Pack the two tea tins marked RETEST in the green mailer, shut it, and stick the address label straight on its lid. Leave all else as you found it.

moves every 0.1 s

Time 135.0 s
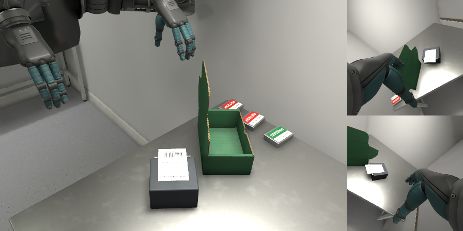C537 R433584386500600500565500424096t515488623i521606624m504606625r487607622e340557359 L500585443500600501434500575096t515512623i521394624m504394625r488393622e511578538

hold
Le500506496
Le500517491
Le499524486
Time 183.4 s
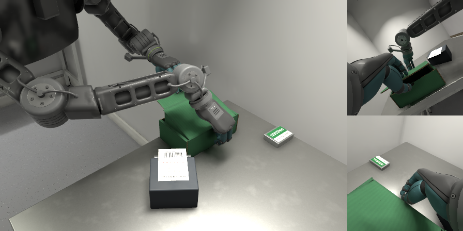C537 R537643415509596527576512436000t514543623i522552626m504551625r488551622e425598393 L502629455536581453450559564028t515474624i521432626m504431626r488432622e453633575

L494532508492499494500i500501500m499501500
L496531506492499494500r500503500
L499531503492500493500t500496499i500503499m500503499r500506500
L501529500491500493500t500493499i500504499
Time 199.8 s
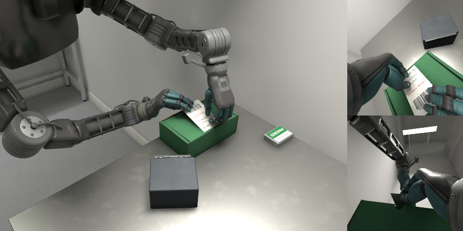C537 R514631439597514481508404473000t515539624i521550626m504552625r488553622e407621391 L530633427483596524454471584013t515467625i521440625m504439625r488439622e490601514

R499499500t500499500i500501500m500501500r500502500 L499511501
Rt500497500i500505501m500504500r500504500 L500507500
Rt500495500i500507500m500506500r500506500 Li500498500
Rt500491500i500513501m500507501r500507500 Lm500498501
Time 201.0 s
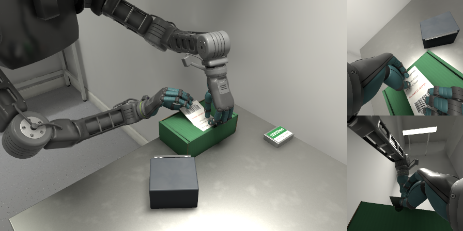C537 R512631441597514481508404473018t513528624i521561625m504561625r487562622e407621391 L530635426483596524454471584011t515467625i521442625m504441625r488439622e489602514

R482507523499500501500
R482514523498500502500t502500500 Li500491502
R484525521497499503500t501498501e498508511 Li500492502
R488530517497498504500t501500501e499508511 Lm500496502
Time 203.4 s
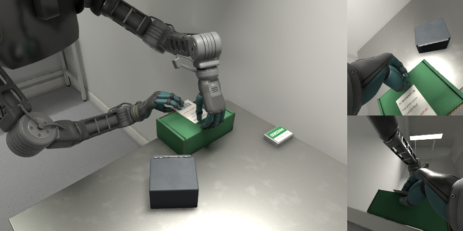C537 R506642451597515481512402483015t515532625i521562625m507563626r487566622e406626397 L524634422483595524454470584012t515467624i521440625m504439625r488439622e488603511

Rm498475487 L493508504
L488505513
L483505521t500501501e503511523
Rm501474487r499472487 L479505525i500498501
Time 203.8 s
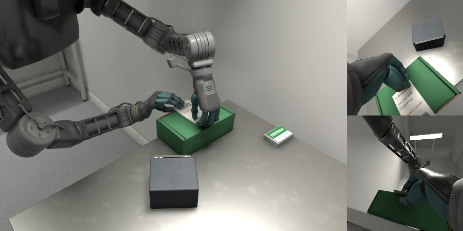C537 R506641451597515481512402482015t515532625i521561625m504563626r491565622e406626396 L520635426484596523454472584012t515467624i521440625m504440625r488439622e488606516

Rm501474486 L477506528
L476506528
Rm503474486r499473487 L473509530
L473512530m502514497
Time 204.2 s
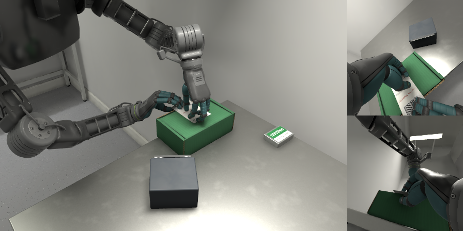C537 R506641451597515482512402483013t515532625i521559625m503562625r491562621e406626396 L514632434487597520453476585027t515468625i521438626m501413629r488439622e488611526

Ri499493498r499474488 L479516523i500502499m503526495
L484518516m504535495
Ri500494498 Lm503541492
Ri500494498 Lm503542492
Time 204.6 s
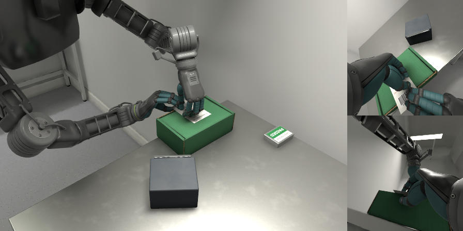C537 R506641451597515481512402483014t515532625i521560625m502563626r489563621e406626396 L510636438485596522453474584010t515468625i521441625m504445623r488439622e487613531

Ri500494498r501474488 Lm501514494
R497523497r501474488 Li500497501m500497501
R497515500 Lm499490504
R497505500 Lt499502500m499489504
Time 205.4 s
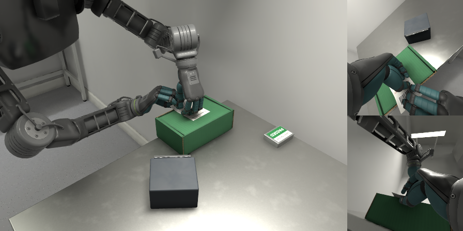C537 R507637452596519482516403481005t515532625i521557625m505546618r487547616e406625394 L510634439483596524454471584014t514468624i521439626m504439625r488439622e488612530

Ri500505501m500495496r502494496 L521490516500501500500t500502501i500493502
Rm501497498r502497498 L533496523t501499500i499500500
Rm501500500r501499499 L537503525501501500500i499504499m500501500
Rm501502501r501501500 L532506523i500504499
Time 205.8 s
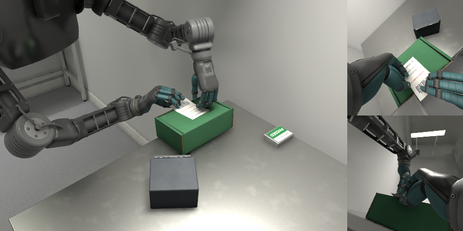C537 R506638452596520482516403481007t515532625i521561625m505548619r489549617e406625394 L523633448483595525455470584015t515468625i521438626m504439626r488439622e490609535

Rm501505503r500502501 L522510515500501500500
Rm501507503r500503501 L511513508
Rm501508504r500504501 L503510503
Rm500508503 L501505501
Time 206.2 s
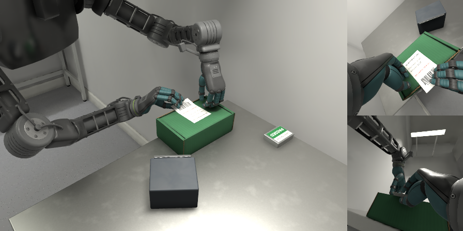C537 R506638451596520482516403480011t515532625i521561625m506555623r489555619e406625395 L528635451484596524456471585013t515468625i521440625m504440625r488439622e490609538

Rm499506502r500503501 Lm500499500
Rm498504501r500504501
Rr499505502 Li500497501m500498500
R500501498500499500500e501496497
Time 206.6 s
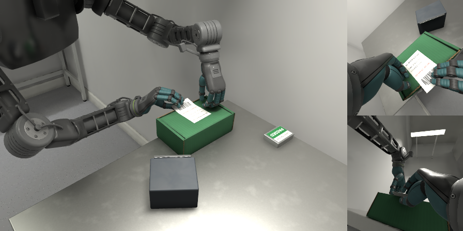C537 R506638451596520482516403480014t515532625i521561625m504561625r488560621e406625395 L528636451484596524456471585012t515468624i521441625m504440625r488439622e490609538

R500501495t500507500i500495500m500496501r499497501 Lm500498501
Li500496501
Rt500507500i500495500m500495500r500495500
Rt500506500i500495500m500494500r500495500 Li500495501m499497501
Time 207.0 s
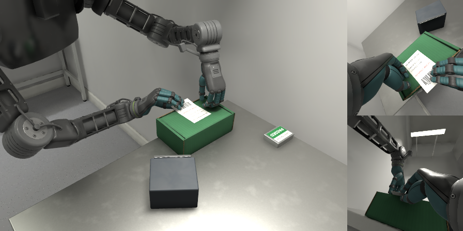C537 R506639450596520483517403480002t515539625i521556626m504557626r487556622e406624393 L528636451484596524456471585012t515468624i521441625m504440625r488439622e490609538

Ri500495500m500494500r500495500
Rm500497500r500499500 Li500495501
R500500500t501509497i500496498m500498498r500497499 Li500495502
R501497499t501517493i500492496m500497497r501496498 Li500494502
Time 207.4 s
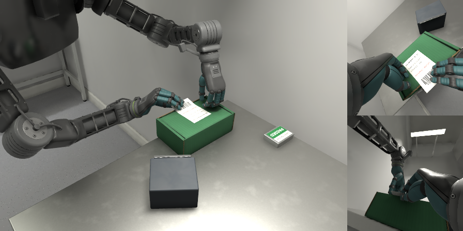C537 R506638450596520483517403480000t515541625i521553626m504554626r487554622e406624393 L528636451484596524456471585013t515468624i521441625m504440625r488439622e490609538

R501491499t502522490i499490495m500495496
R501487498t502520491i499488495 Lm500497502
R502486497i499487495m500494497 Li500493502
R503485495t502518493
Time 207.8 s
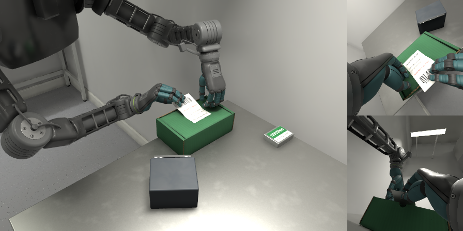C537 R507633449596520483517403480000t516544624i521554626m504554625r488551621e406622391 L528635451484596524456471585013t515468624i521441625m504439625r488439622e490609538

R503485495
R502491497
Li500492501m501497501
R498499501
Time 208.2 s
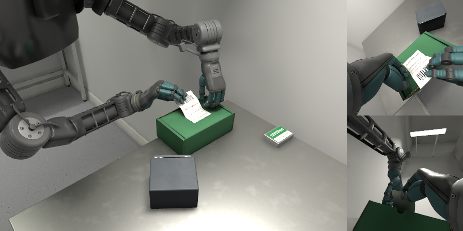C537 R508630448596520483517403480000t516543624i521554626m504553624r488551621e406621390 L528635451484596524456471585013t515468624i521440625m504439625r488439622e490609538

Rt501519492m501496499 Li500492502
R499498500
R501493498
R503487495e503492493 Lm499497502
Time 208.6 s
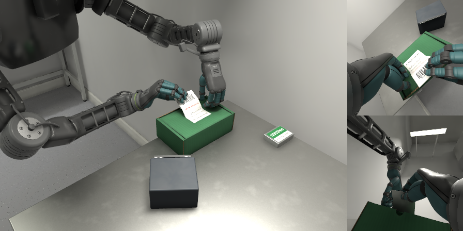C537 R509628447596521483517403480000t516543625i521554626m504552625r488551621e406621389 L528635451484596524456471585013t515468624i521440625m505439625r488439622e490609538

R504482494e503490491
R504479493e502490491 Li501492502m499497501
R505481492e501491491
R506483491
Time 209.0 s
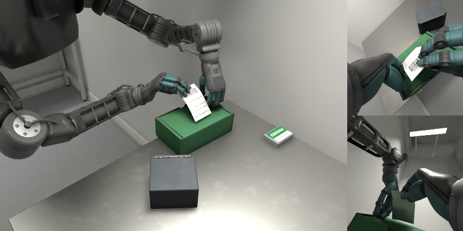C537 R511620444596520483517403480000t516544624i521554626m504554626r488551621e407617386 L528635451484596524456471585013t515468624i521440625m504439625r488439622e490609538

R505488491500501500500t501518492i499486494
R503493491500502500500 Li501491502
R502498493500502500500
R502500494
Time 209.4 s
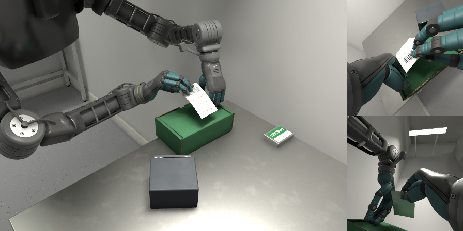C537 R513617441596520481516403480000t516543624i522553626m504554626r488551621e407615384 L528635451484596524456471585013t515468624i521440625m504439625r488439622e490609538

R501501497500501500500 Li500491502
hold
hold
R500500500 Li500490502
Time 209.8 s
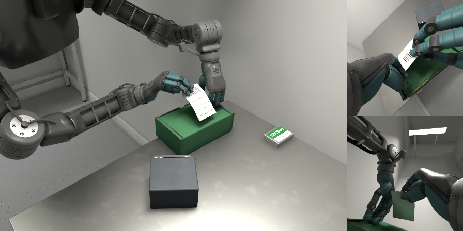C537 R513618440596520480516403480000t516543624i522553626m504554626r488551621e407615384 L528635451484596524456471585013t515468624i521440625m504439625r488439622e490609538

R500501500500501499500 L499503500
R500507500502506497500 L499496500
R500514500504510494500 L501488498m500498501
R500518501504509494500 L506485492500501500500i501494501m500501500
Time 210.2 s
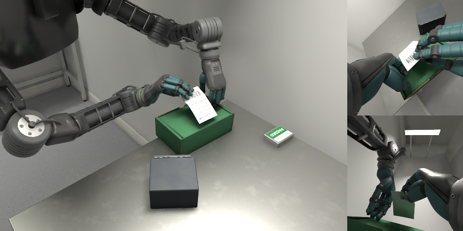C537 R513621439595516472508404475000t516543624i522553626m504554626r488551621e408619389 L529632451484596525456470585019t515468624i521431627m504437626r488439622e490608537

R499519501503506496500 L511488485i500505499m500502499
R498518501 L513493479500501500500i500508498
R497517503e501504508 L511496477500502500500i500507499
R497515505e501503506 L505499478i500504499m500501500
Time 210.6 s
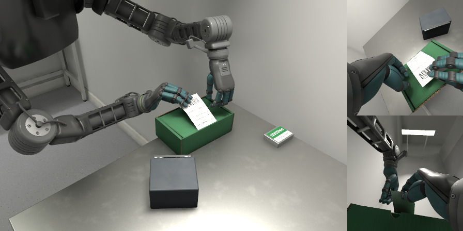C537 R512628440594514469505404473000t516543624i522553626m504554626r488551621e409622395 L533630444484595525458470586015t515468624i521438626m504438625r488439622e492603528

R497512505e500504506 L498500479
R498508503e499503503 L489501481
L483501481
L480502482
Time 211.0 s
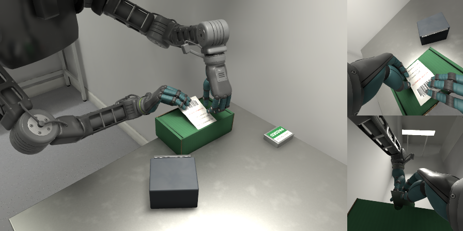C537 R511631442594514469505404473000t516543624i522553626m504554626r488551621e409623396 L530630435484595525458470586013t515468624i521440625m504439625r488439622e491603521

L482502483
Rt501518493i497486494m500494497 L488502490
hold
hold
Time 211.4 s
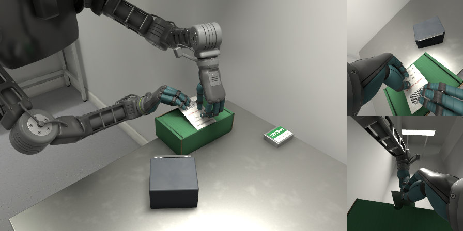C537 R511631441594514469505404473000t515543624i520553625m504554625r488551621e409623396 L524630430484596525458471586013t515468624i521440625m504439625r488439622e490603519

hold
R499501500500499500500 L500501500
R498501501500498500500 L499503500
R498501502500497500500 L499504500
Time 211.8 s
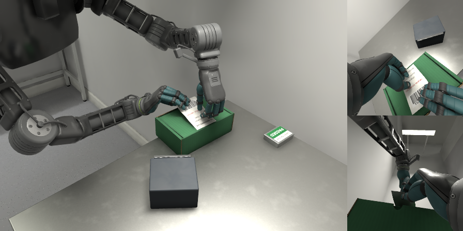C537 R511631442594514470506404473000t515543624i519553625m504554625r488551621e408623396 L524631431484596525458471586013t515468624i521440625m504439625r488439622e490604519

R499500502500497500500 L499504500
L500503500
hold
hold
hold
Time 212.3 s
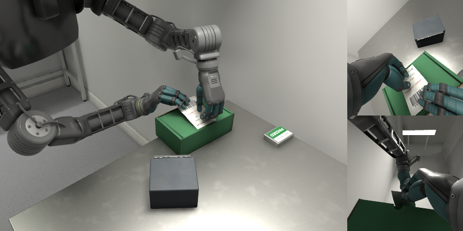C537 R511631442595514472506404473000t515543624i519553625m504554625r488551621e408623395 L524632431484596525458471586013t515468624i521440625m504439625r488439622e490604519

R500501500 L500505500
R501501499 L500510500
R501502499 L500512500
L500509499
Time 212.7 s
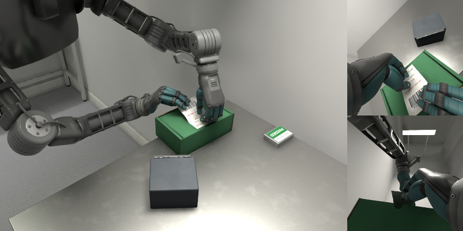C537 R511632442595514473506404473000t515543624i519553625m504554625r488551621e408623395 L524635430484596525458471586012t515468624i521441625m504441625r488439622e489605519

L500509500
Rt502513495i500489496m500496498 L500510501i500497501m500497501
R500499499t501505499i500496499m500499500 L499510502
R500498499t500499500i500501500m500501500r500501500 Li500494502m500495502
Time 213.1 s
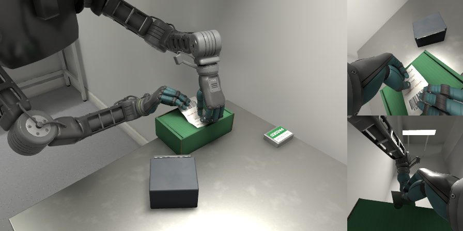C537 R511631442595514473506404473000t515543625i519554626m504554626r488551621e408623395 L525635430485596524458472586009t515467624i521444624m504443624r488439622e489606519

R500497499t500497500i500503500m500503500r500504500 Li500493503m500494503
R500497500t500500499i500499500m500500499r500501500 Lt500499500i500492503
R499497501t500498500i500501500m500502500r500502500 Li500491503m500493503
R499497501t500493500i500505499m500505500r500505500 Li500490503m500492503
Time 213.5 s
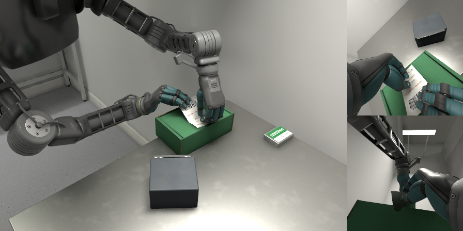C537 R511630442595514472506404473001t515540625i519556626m504556625r488554620e408623395 L525635430485596524458472586009t515467624i521444624m504442624r488439622e489606519

R498497502t500484499i500512499m500511500r500509500 Li500489503
R497497503t500491500i501504500m500503500r500505501 Lt500501500i500488503m500491504
R495499506t501487499i501506500m500506500r500509501 Li500487503m500491504
R492500510t502492499i501504500m500504500 Li501486504m500490504
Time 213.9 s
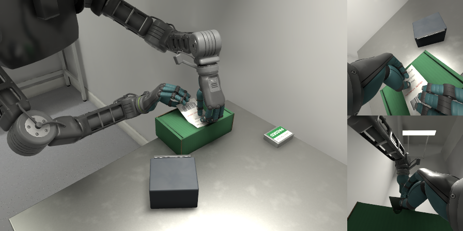C537 R511629442595514472506404473027t513522624i520564625m504564625r488564621e408623395 L525635430485596524458472586010t515467624i521443624m504442624r488439622e489606519

R489500514r499506500 Li501485504
R487501517t504500499 Li501484504m500489504
R488503515t506503499r500501500 Li501483503m500489504
R493502509t506504500 Li501483503
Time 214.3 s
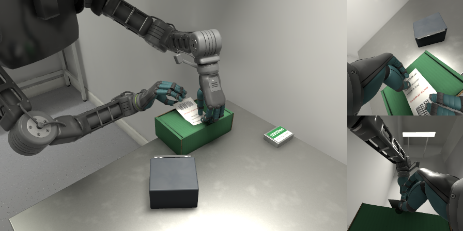C537 R508630447595514472506404474032t514520623i521568625m504567625r488568621e407624396 L525635430485596524458472586012t515468624i521441625m505439625r488439622e489606519

Rt505506500 Lm499490504
Rt503505500 Li501485503
Rt501504500 Li501485503
Rt500503500
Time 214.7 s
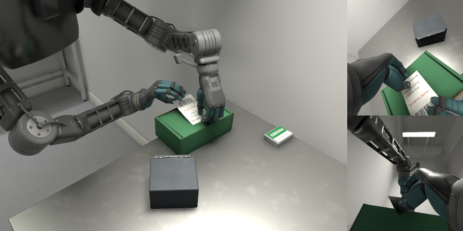C537 R507629447595514472506404473026t518526624i521568625m504567625r488568621e407625396 L525635430485596524458472586014t515467624i521440625m504438625r488439622e489606519

R498501500
R497501500t499501501 Lm499492504
Rt498501501
hold
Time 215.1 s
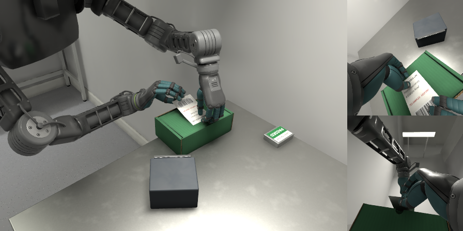C537 R507630447595514472506404473025t516527624i521568625m504567625r488568621e407625396 L525635430485596524458472586014t515467624i521439625m504439625r488439622e489606519

Rt498500500
Li502485503
R499501500t499500500i500495500m500495500r500496500 L498508503
R499502500 L498501503
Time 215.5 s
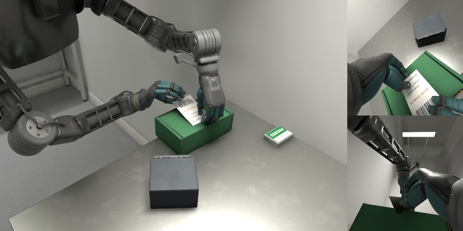C537 R507630447595514472506404473022t515527624i521565625m504564625r488566621e407625396 L525634430485596524458472586015t515467624i521438626m504437626r488439622e489606519

R499503500i500495500m500495500r500495500 L499496504m499493503
R500503500i500495500m500495500r500495500 L499493504
Ri500495500m500495500r500495500 L500492504i500495500m500498500
R500502499i500495500m500495500r500495500 L499494504i499505499m501506497
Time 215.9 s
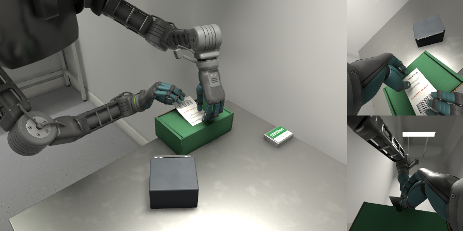C537 R507631447595514472506404473016t515528625i521559626m504558625r488559621e407625396 L524632432484596525458471586024t515468624i522426628m503432628r488439622e490605520

R500503500i500495500m500495500r500495500 L499497506i499512498m501507497
R500504500i500494500m500495500r500495500e502498500 L498499507i499511498m500506498
R500503500i500494500m500495500r500495500 L498499505
R501503499t500505499i500499499m500500499r500494500 Li500503499
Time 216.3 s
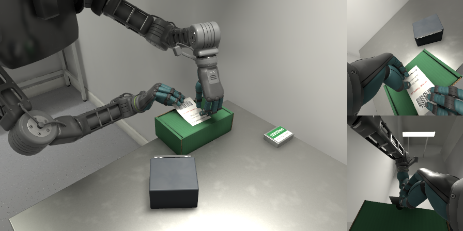C537 R507632447595514472506404473009t515528624i521552626m504552626r488553622e407625397 L524631434484596525458471586014t515468624i521438626m504439626r488439622e490605522

Rt501511498i500497498m500499499
Rt502517495i500494496m500498498 L500501500
R501500498t502517494i500492496m500496498
R503500496
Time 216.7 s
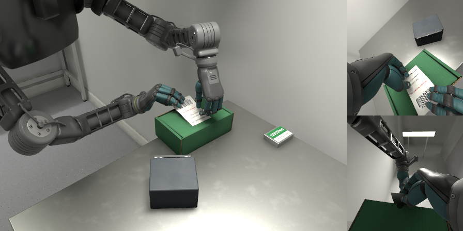C537 R507632447595514472506404473000t516538622i521550624m504552624r488550622e407625397 L524631434484596525458471586014t515468624i521439625m504439626r488439622e490605522

R504499493t501512496i499491497m501495498r500498500
R505499493
R505499493t501512496r500498500
R505499494t501513495i499490496
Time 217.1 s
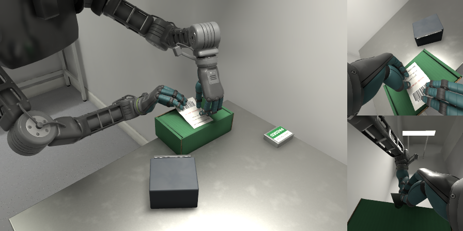C537 R509632443595514472506404473000t516539622i521549624m505550624r488548622e407624396 L524631434484596525458471586014t515468624i521439625m504439626r488439622e490605522

R504500495m500495498
hold
Rt501514495
Ri499490496
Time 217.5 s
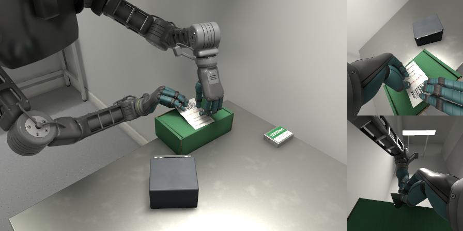C537 R510632443595514472506404473000t516539622i521549624m504550624r488547622e408624395 L524631434484596525458471586014t515468624i521439625m504439626r488439622e490605522

hold
hold
hold
R501500501
hold
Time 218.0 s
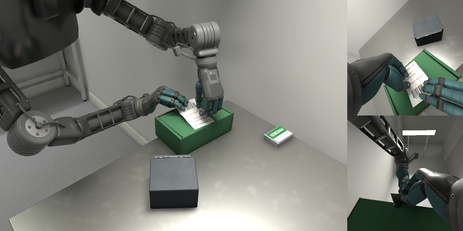C537 R510632443595514472506404473000t516539623i520549625m504550624r488547622e408624395 L524631434484596525458471586014t515468624i521439625m504439626r488439622e490605522

hold
hold
R499500500500497500500 L499501501
R499500500500495500500t501515495i499489495m500495499 L499503501
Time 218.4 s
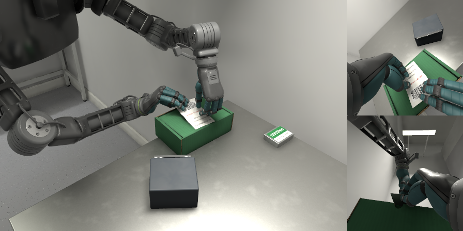C537 R510632443595514474507404473000t516539623i520549625m504550624r488547622e407623395 L524631434484596525458471586014t515468624i521439625m504439626r488439622e490605522

R498500499500494500500 L498504501
R498500500500494500500 L498504500
R499500500500496500500
hold
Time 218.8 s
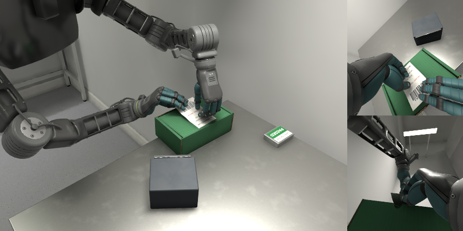C537 R510632443597514481509404474000t515539623i519549625m504549625r488547622e406622391 L523633434484596525458471586014t515468624i521439625m504439626r488439622e490606523

hold
hold
R500500500500502500500 L499501500
R500500500500503500500 L498502499
